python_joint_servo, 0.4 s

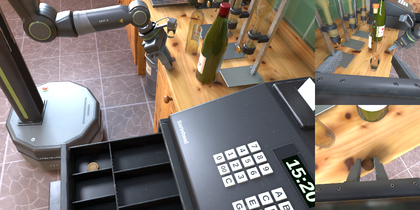R joints 14 4 84 -7 -68 -158, 589 -276 14, 51 -16 -85, -30 -96 0, 27. L joints 20 -4 86 58 -64 113, 603 5 173, 46 -83 -31, -88 -47 -7, 110. Torso joints 841. Camera 444 -969 631, 10 63 -77, 99 -10 5
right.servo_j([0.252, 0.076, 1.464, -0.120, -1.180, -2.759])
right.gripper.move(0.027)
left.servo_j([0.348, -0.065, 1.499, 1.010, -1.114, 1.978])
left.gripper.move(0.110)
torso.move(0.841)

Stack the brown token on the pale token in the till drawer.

right.servo_j([0.251, 0.064, 1.507, -0.164, -1.212, -2.717])
right.gripper.move(0.000)
